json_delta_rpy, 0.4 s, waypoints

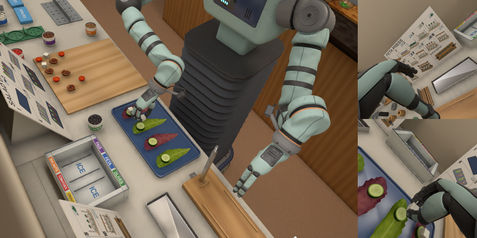R 449 -13 73, 0 0 -100, 99 -17 0, 12, tips 13 27 104, 18 52 105, 3 51 105. L 506 403 285, 0 0 -100, -100 0 0, 81, tips 13 10 103, 18 -89 104, 3 -90 105. Base. Camera 963 445 908, -55 -34 -76, -68 71 17

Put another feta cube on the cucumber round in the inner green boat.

{"right": {"position": {"x": 0.7, "y": -0.4, "z": -2.7}, "grip": 0.00, "thumb": {"thumb_x": 0.0, "thumb_y": 6.0, "thumb_z": -1.1}, "index": {"index_x": -0.4, "index_y": -3.6, "index_z": -1.1}, "middle": {"middle_x": 0.1, "middle_y": -2.1, "middle_z": -1.0}}, "left": {"position": {"x": -0.1, "y": -0.3, "z": 0.2}, "rotation": {"roll": 0.1, "pitch": 0.0, "yaw": 0.0}}, "base": {"forward": 0.1, "left": 0.0, "turn_left": 0.0}}
